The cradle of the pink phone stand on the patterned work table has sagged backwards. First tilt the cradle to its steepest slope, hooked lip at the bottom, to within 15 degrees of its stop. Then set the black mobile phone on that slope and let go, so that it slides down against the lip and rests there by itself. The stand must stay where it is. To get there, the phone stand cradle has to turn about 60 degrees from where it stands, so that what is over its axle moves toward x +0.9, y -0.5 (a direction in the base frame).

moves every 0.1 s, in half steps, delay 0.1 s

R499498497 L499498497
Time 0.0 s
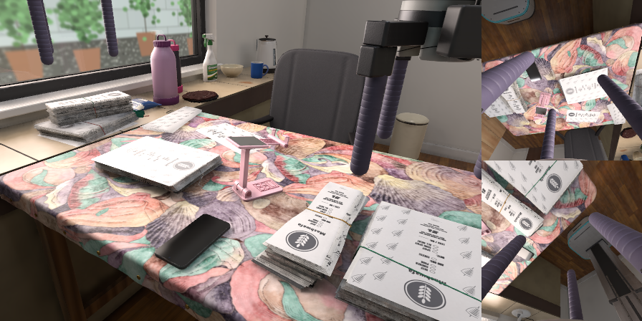C525 R545537330500600500584500446116e566426245 L432522394500600500416500554116e436406309

L521502503499492497500
L553510509499478493500
L575516515500470491500
L582518518500468491500
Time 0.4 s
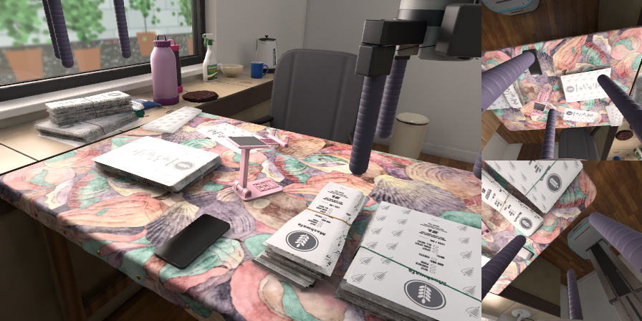C525 R545537330500600500584500446116e566426245 L439524395503600499411503545116e438408311

L586520520501468489500
L584522519501468489500
L586524518501468489500
L588526519501468489500e539540520
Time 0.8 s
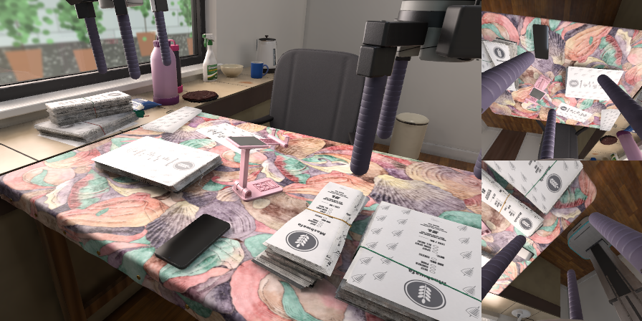C525 R545537330500600500584500446116e566426246 L459529400510599501403510521116e444414314

L590530520501468489500e541542521
L589530522501468489500e538544522
L587530523501468487500e534544522
L587532521501468487500e535548521
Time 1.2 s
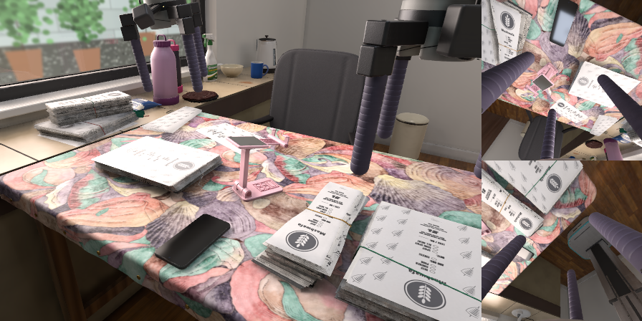C525 R545537330500600500584500446116e566425245 L479536405517598504402518496116e453422318

L585532522501468489500e535550519
L581532520501468489500e534552518
L579534519501468487500e532552517
L575534519501468487500
